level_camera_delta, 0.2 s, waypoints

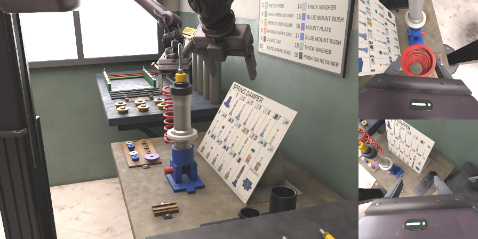R 115 163 826, 29 81 52, 87 0 -49, 83. L -26 324 1318, 1 79 -61, -100 -1 -2, 84. Base. Camera 575, -1 31 95, 100 3 0

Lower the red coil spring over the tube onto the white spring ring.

R500500500 L502449487499497499488
